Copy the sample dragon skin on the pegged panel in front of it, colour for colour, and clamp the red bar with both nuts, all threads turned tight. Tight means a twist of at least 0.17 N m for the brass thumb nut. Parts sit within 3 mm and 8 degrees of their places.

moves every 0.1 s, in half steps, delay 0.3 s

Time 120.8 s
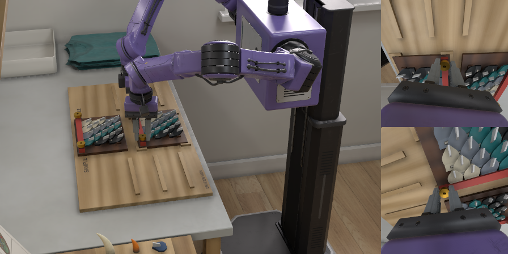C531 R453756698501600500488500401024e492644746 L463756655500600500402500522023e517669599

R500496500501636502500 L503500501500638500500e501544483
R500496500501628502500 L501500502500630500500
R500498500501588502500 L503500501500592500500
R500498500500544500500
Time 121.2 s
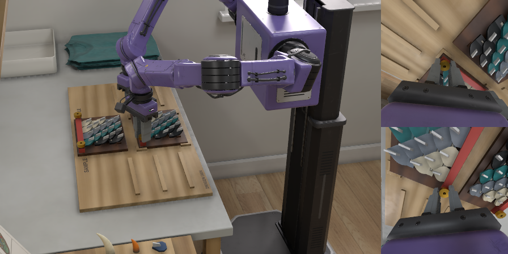C531 R453756698500600500419500442024e499641736 L463756655500600500451500587023e517677595

L501500502
hold
hold
hold
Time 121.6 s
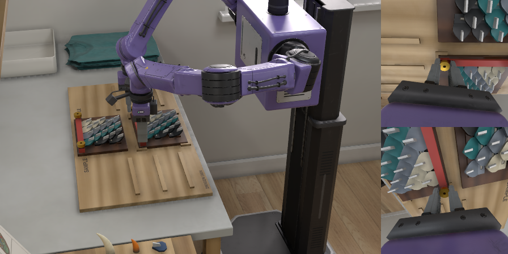C531 R453756698500600500401500487024e502641731 L463756655500600500499500600023e517680594

hold
R502496499
hold
R502494499
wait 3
R500498500500454500514 L501500502499454498514e497490507
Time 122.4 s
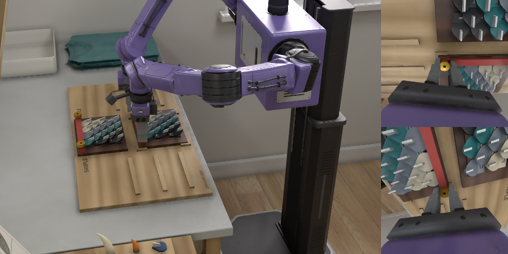C531 R453755698500600500401500488024e502640731 L463756655500600501499499600023e517680594

R500498500500408500510 L501500502499408498511
R501500502500374500500e465506557 L500498500499374498500e498466513
R501502502499366498500 L499498498498366501500
R501500502499364498500 L499500498500364500500e501460516
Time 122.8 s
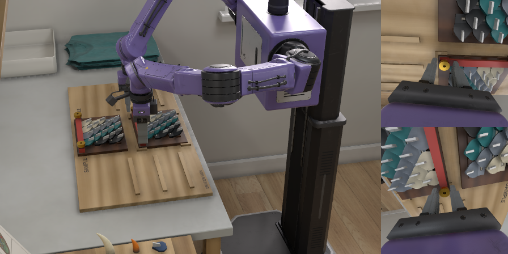C531 R453755698500600501406500465033e501640734 L463756655500600501476499597036e517678595

R500500500500364500500 L500500500500364500500e498462520
R500500500500364500500 L502500499500364500500
R500502500500364500500 L502498499500364500500e500460523
R500502500500366500500 L500498500500364500500
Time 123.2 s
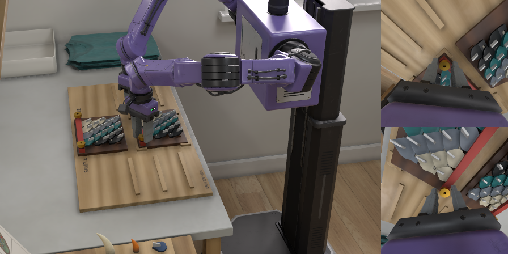C531 R453755698500600500473500404034e494643745 L463756655500600500408500539034e517671598

R500500500500366500500e466534556 L500498500499364498500e499460529
R500500500500366500500 L500500500499364498500
R500500500500364500500 L500500500500364500500
R500502500500364500500e473544547 L500500500500364500500e502456538
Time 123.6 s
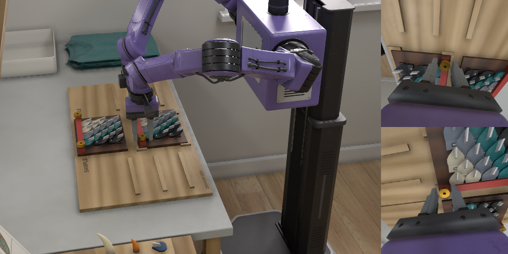C531 R453755698500600500544500410034e488647754 L463756655500600500405500467034e517664602

R500500500500364500500 L500498500500364500500
R501500502500366500500e477548542 L500498500500366500500e503460543
R500500500500366500500 L500498500500366500500
R500502500500364500500 L500500500500364500500
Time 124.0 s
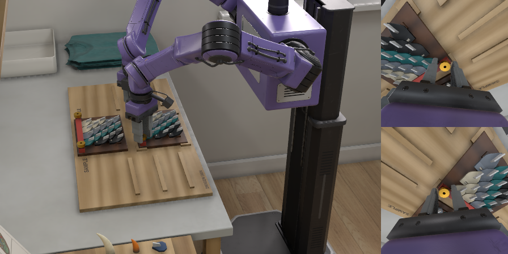C531 R453755698500600500596500472034e483655763 L463756655500600500461500408034e517656609

R500502500500364500500e483546529 L502500499500364500500e506464555
R500500500500364500500 L500500500500364500500
R502500499500364500500e486548527 L500500500500366500500
R502500499500364500500 L500498500500366500500
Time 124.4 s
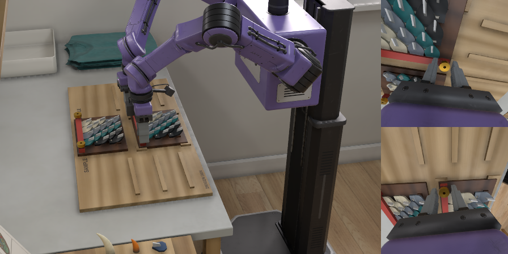C531 R453755698500600500585500552034e479663769 L463756655500600500542500409034e518649619

R500502500500366500500 L500498500500364500500e508476563
R500502500500366500500 L500498500500364500500
R500500500500372500500e493540519 L499500498500372500500
R500500500500410500500 L499500498500412500500
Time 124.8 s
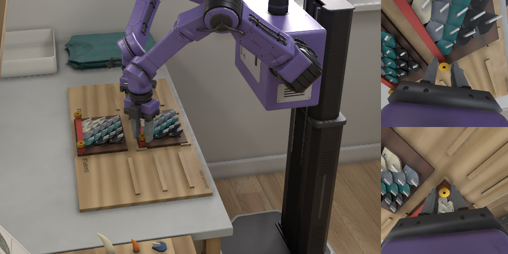C531 R453755698500600500519500598034e477671773 L463756655500600500595500470034e519644630

R500500500500454500500 L500500500500456500500
hold
R502500499498498501466 L502500499498498501466
hold
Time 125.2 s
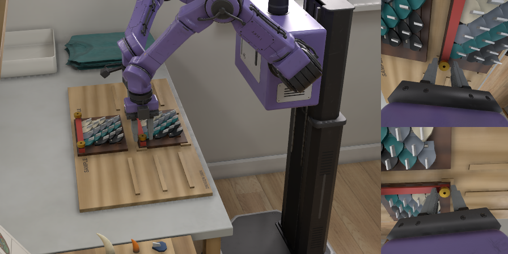C531 R453756699500600500460500592034e476676775 L463756655500600500596499529034e520642638

hold
hold
R502500499500508500500 L503500501500510500500
R502500499500548500500 L503500501500548500500
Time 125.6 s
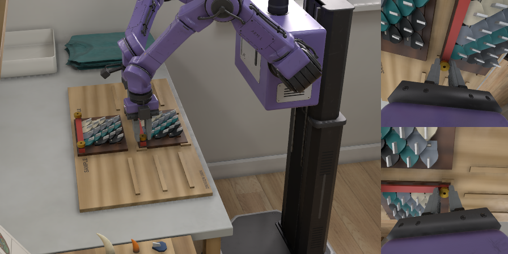C531 R453756698500600500459500591023e476676775 L463756655500600500595500530024e520642639

R502500499500592500500 L503500501500592500500e495510449
R502500499500622500500 L503500501500622500500
R502500499500632500500e508464486 L503500501502634499500
R503500501500636500500 L503500501502638499500
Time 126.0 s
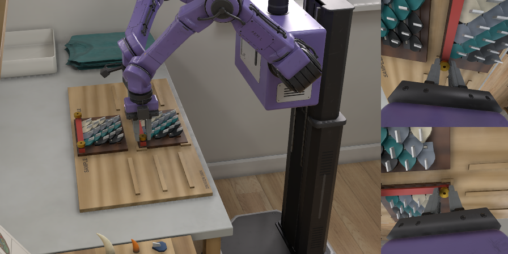C531 R453756698500600500492500600023e476673774 L463756655500600499600500497024e520642636

R501500502500636500500 L501500502502638499500e493530427
R501500502500636500500 L501500502502638499500
R501500502500636500500e513460476 L501500502502636499500
R501500502500636500500 L501500502502636499500
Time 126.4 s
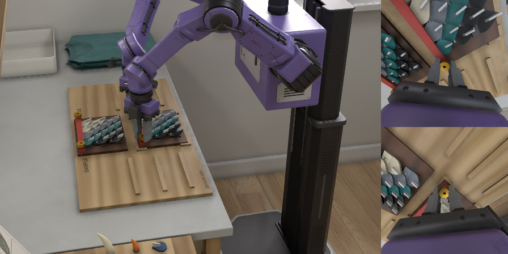C531 R453756698500600500568500573023e478666771 L463756655499600500565500424024e519646624

R501498502500636500500 L501500502500636500500e496544439
R501498502500636500500 L501500502500636500500
R500498500501636502500e523456460 L500500500500636500500
R500498500501636502500 L501500502500636500500
